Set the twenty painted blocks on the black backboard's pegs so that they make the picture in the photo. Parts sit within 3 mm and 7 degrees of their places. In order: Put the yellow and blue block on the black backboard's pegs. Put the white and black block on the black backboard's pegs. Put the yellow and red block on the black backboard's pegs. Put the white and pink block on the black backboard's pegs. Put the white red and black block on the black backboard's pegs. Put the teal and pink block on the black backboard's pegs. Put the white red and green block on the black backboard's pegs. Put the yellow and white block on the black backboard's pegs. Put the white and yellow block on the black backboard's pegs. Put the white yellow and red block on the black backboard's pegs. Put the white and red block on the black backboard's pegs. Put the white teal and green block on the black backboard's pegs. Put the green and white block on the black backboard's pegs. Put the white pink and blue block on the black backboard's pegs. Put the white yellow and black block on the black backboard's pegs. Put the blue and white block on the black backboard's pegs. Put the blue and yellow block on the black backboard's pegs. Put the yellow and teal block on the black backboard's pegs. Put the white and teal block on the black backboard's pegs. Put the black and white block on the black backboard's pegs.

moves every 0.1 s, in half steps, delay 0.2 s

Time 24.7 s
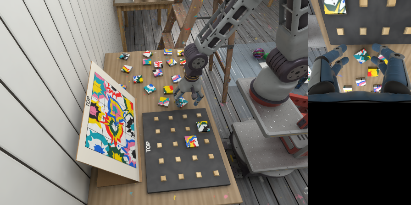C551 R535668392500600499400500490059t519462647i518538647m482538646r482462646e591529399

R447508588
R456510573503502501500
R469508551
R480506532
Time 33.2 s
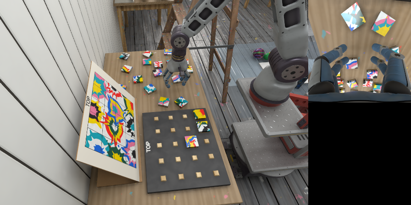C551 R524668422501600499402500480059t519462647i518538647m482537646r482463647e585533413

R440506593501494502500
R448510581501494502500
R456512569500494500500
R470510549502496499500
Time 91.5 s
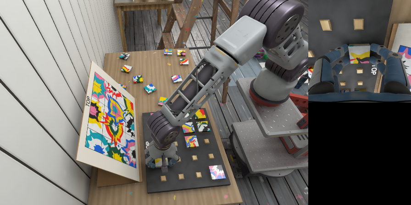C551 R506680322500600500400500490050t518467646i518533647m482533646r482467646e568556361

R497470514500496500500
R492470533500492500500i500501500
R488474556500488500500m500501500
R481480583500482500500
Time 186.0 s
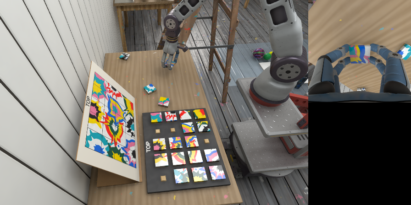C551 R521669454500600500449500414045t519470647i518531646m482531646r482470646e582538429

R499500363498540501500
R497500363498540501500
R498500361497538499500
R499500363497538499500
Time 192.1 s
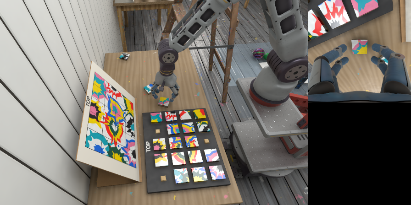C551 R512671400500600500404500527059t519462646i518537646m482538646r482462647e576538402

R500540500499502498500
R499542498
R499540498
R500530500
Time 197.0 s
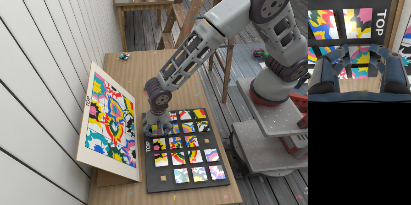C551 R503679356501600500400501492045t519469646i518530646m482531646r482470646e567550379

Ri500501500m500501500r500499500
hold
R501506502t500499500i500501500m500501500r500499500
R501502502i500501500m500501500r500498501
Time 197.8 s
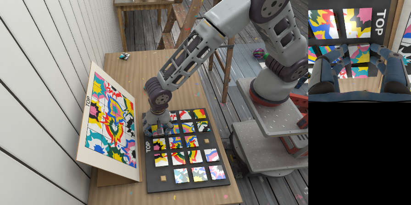C551 R503678356500600500400501492054t519464646i518535646m482535646r482466646e567550379

R496472534500494500500
R492474555500492500500i500501500r500502500
R486478583500488500500r500501500
R484486601500486500500
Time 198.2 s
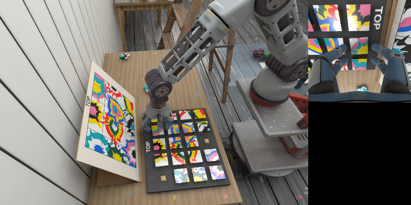C551 R502672361500600500401500489059t519462646i518537646m482538646r482461646e570546381

R483492614500484500500
R481496620502482499500
R481498624502480499500
R481500624503482501500
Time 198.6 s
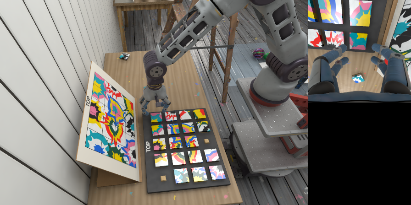C551 R499669381500600499402500479060t519462646i518538646m482538646r482462646e570544392

R483504619501482502500
R482506613502482499500
R486508600502486499500
R488508582502488499500
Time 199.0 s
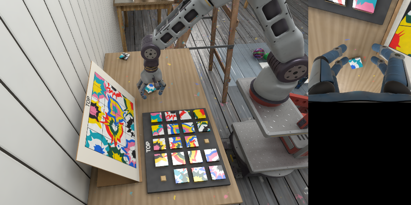C551 R495669406500600499406500466060t519462646i518538646m482538646r482462646e568544404

R491508558501492502500
R493506535501494502500
R498502518
R499500507
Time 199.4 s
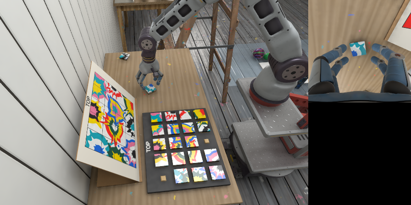C551 R493671421500600500409500459060t519462646i518538646m482538646r482462646e566547412

hold
hold
hold
hold
hold
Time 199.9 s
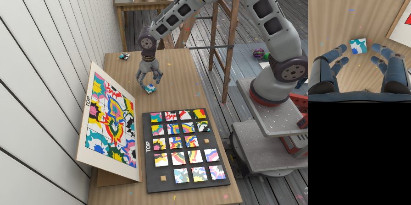C551 R493671423500600500409500458060t519462646i518538646m482538646r482462646e566547413

R502514499500492500500
R504530499500486500500
R504544499499482498500
R504544499500484500500
R503540501500488500500
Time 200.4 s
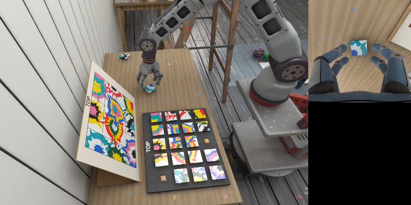C551 R493675423500600500412500452060t519462646i518538646m482538646r482462646e564548414

R503530501
R500520500
R500508500
R500504500
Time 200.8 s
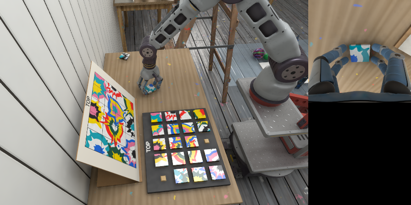C551 R494682423500600500416500446060t519462646i518538646m482538646r482462646e561552414

hold
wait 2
Rt500503500i500497500m500497500r500503500
R500502500t500507500i500493500m500493500r500507500
Rt500510500i500490500m500490500r500510500
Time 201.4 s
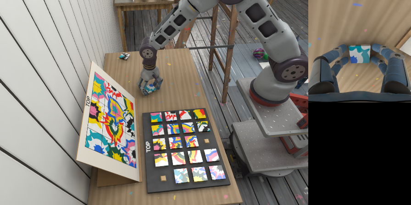C551 R494683423500600500416500446060t519462646i518538646m482538646r482462646e560553414

Rt500511500i500489500m500489500r500511500
R500490500t500501500i500498500m500498500r500502500
R499476498t500504499i500493498m500493498r500506498
R500462496500502500500t500508497i500486496m500487496r500512496
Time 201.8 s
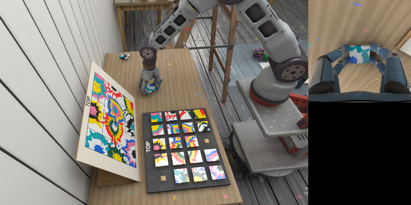C551 R494683423500600500416500446046t519469647i518531647m482531647r482469647e560553414

R501454487500506500500t500510497i500485496m500486496r500514496
R505454468500516500500i500486497m500487497
R508458443500528500500t500509498
R511470418500540500500
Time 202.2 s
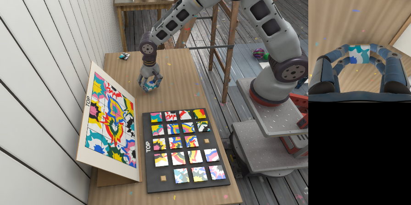C551 R494676421500600500414500449045t519469646i518530646m482530646r482469646e563549413

R513478398500550500500
R514488385499558498500
R515492380497560499500
R514498378497562499500
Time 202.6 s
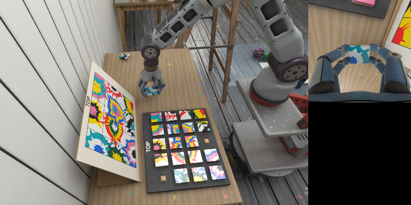C551 R496670403500600501403500477045t519469646i518530646m482530646r482469646e568545405

R516500377498562501500
R515500376500562500500
R516500377499562498500
R514500378497562499500
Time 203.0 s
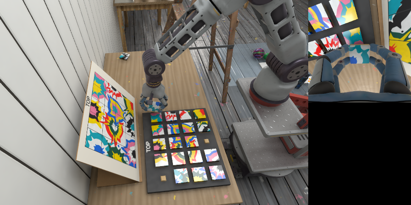C551 R499669378500600500402500520045t519469646i518530646m482530646r482469646e570544393

R514500378498562501500
R515500376498562501500
R515500376497562499500
R516500377497562499500
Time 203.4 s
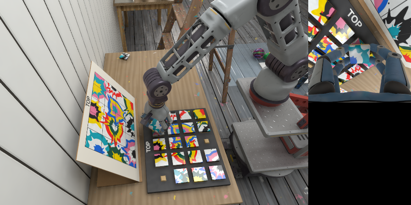C551 R502669353500600501420500560045t519469646i518530646m482530646r482469646e571546380

R514500378500562500500
R515502380500562500500
R512504385498558501500
R512504400497550499500
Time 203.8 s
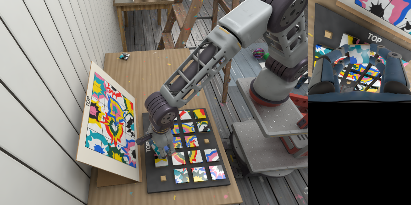C551 R505669328500600501453499588045t519469646i518530646m482530646r482469646e571550368

R511506418497542499500
R508504443500530500500
R505504464500518500500
R502502482498508501500
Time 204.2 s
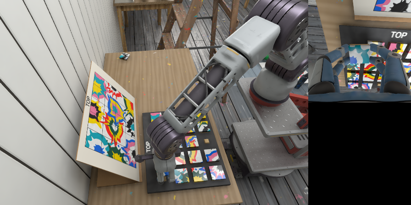C551 R507670309500600500485500599045t519469646i518530646m482530646r482469646e572556357

R500500494498504501500
hold
hold
hold
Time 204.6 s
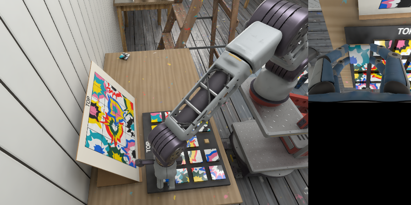C551 R507671305500600500491500600045t519469646i518530646m482530646r482469646e572558354

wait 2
R500510500
R498520501
R498530501
R498530501
R500526500
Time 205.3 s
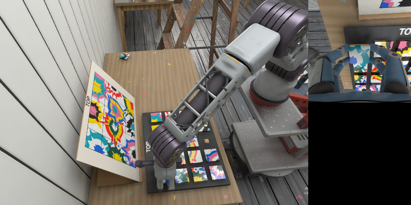C551 R507673305500600500491500600045t519469646i518530646m482530646r482469646e571559354

R500520500
R500516500
R500512500
R500508500
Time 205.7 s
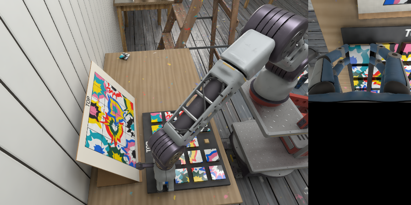C551 R507678306500600500491500600045t519469646i518530646m482530646r482469646e570561353

R500508500
hold
hold
R500508500t500505499i500493499m500494499r500507499
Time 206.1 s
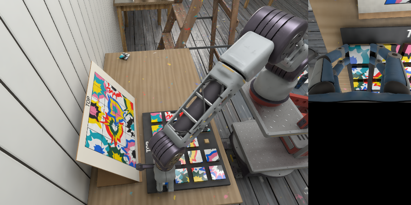C551 R507679305500600500491500600045t519469646i518530646m482530646r482469646e569562352

Rt500501500i500499500m500500501r500501500
Rt500499500i500501500m500501500r500499500
R501506502
Rt500499500i500501500m500501500r500499500
R501502502t500499500i500502500m500502500r500499500
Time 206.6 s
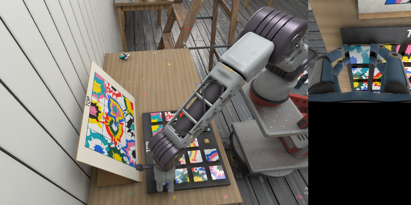C551 R507679305500600501491499600047t519468646i518531646m482531646r482468646e569562352

R501490502t500495500i500507500m500507500r500495500
R501478502t500495500i500509501m500509501r500495500
R499464503500496500500i500510501m500509501
R497458508500490500500i500504500m500503500
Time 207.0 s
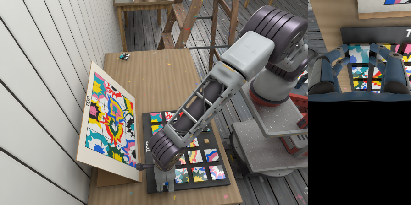C551 R507678306500600500491500600053t519464646i518534646m482534646r482465646e570562352

R491456521500476500500i500499500
R486462536500460500500i500498500m500499500
R480472551500440500500
R475480562500424500500
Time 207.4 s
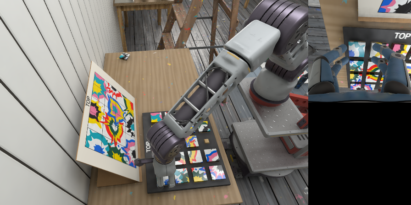C551 R506670308500600500480500598061t519462646i518539647m482539646r482462646e571557355

R471488572500414500500
R469494575500408500500
R470498576501408502500
R473502573503412501500
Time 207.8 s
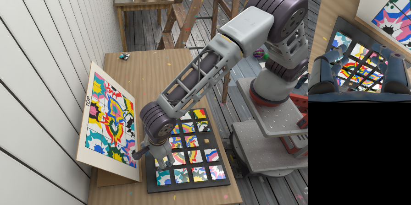C551 R501666321500600500432500573060t519462646i518538647m482538646r482462646e570554362

R476502563503424501500
R479504551500438500500
R486502536500456500500
R492502523500472500500
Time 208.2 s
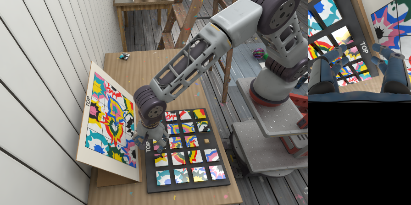C551 R495666335500600500403500524060t519462646i518538647m482538646r482462646e568552370

R496500510502486499500
hold
hold
R500500500500500500500
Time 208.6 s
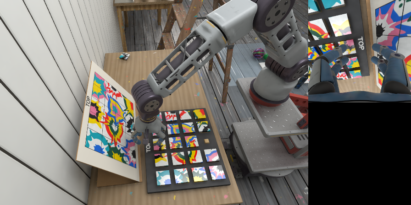C551 R494666340501600500400501506060t519462646i518538647m482538646r482462646e567552372

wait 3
B500500496
B500500483
B500500465
B500500448
B500500437
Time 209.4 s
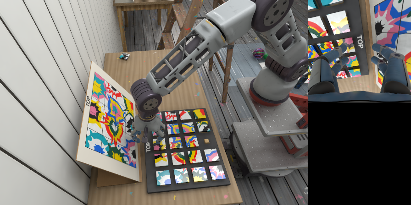C551 R493666343501600500400500507060t519462646i518538647m482538646r482462646e566552375

B500500433
B500500435
B500500443
B500500457
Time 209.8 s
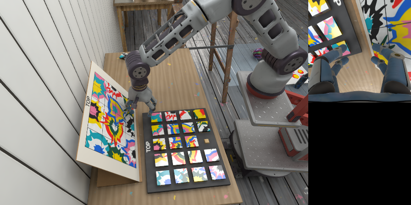C551 R484666380501600500403501524060t519462646i518538647m482538646r482462646e562552399

B500500476
hold
hold
hold
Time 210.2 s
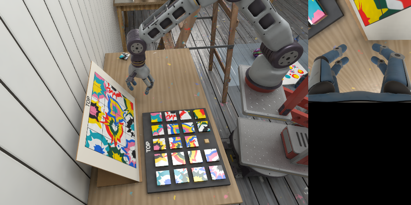C551 R482666410501600500407501536060t519462646i518538647m482538646r482462646e562552418

hold
hold
R500498500
Re503502500
Re507506502
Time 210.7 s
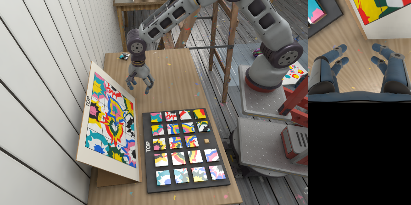C551 R482666409501600500407501536060t519462646i518538647m482538646r482462646e562552418

Re508512504
Re510514502
Re510516502
Re510516502
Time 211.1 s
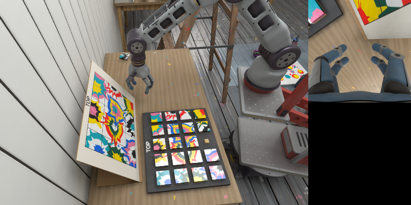C551 R482666409500600500407500536060t519462646i518538647m482538646r482462646e563554418

Re508516504
R500502500e507514502
Re504510502
hold
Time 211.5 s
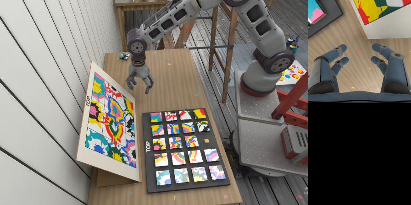C551 R482666409501600500407500536060t519462646i518538647m482538646r482462646e565557419

hold
R500500500
hold
hold
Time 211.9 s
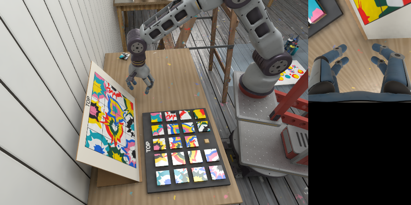C551 R482666409501600500407500536060t519462646i518538647m482538646r482462646e565558419

R498500504
R496500514
R488500536
R479500559
R469500585
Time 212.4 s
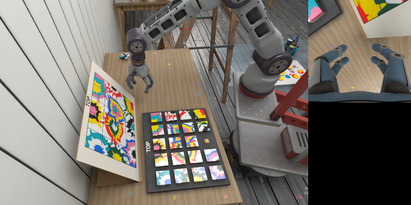C551 R482666411501600500407501536060t519462646i518538647m482538646r482462646e565558419

R463502606
R457500621
R453500629501500502500
R453500632
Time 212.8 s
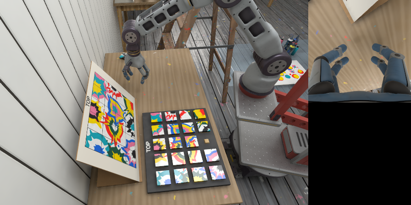C551 R475666429501600500407501536060t519462646i518538647m482538646r482462646e561561427

R455502631
R453502629
R453500629
R454506626
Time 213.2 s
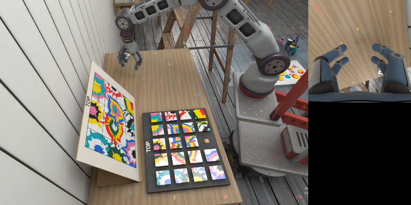C551 R466667456500600500407501536060t519462646i518538647m482538646r482462646e555569440

R457512621
R464520605
R470520587
R477516560
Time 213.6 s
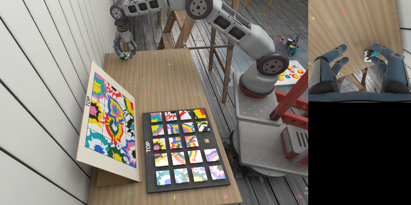C551 R457668482501600500407501536060t519462646i518538647m482538646r482462646e547585453

R485512538
R492506519
hold
hold
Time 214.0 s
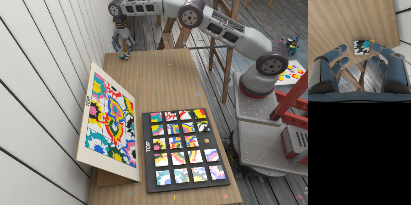C551 R453671493500600500407500536060t519462646i518538647m482538646r482462646e542599461

hold
hold
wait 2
R498514501
R496528501
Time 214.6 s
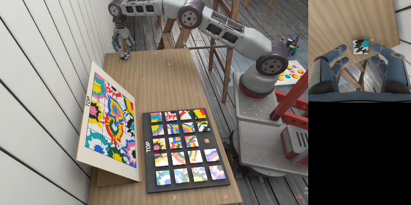C551 R453671493500600500407500536060t519462646i518538647m482538646r482462646e542600461

R496542501
R496542501
R498540501500502500500
R498532501
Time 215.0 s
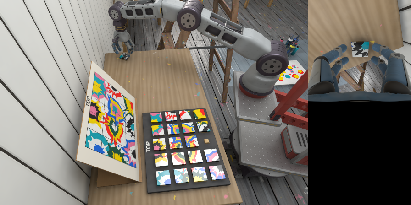C551 R452677493500600500407500536060t519462646i518538647m482538646r482462646e541603461

R498518501
R498510501
hold
hold
